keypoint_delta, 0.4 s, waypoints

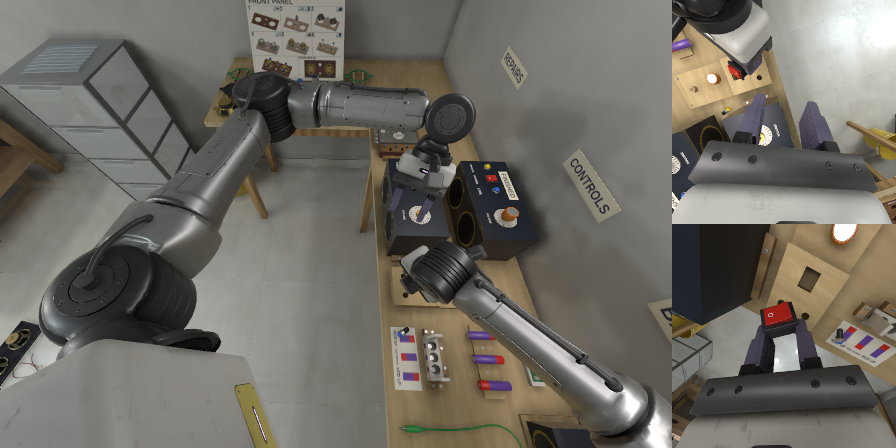R 180 524 178, 9 95 29, 53 20 -82, 28. L 146 405 277, -22 87 -43, -88 1 47, 45. Base. Camera 653, 0 86 51, 100 0 0

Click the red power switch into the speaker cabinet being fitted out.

R424461519552471532536453592 L494504499500500498500500498 B500500500
